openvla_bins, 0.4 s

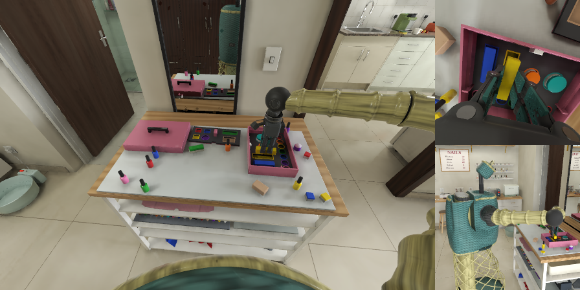R 217 9 767, 1 74 67, 14 -67 73, 23. Base. Head -7 43. Camera 616, 0 -73 -68

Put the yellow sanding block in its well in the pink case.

124 136 136 127 124 124 35 128 128 128 128 128
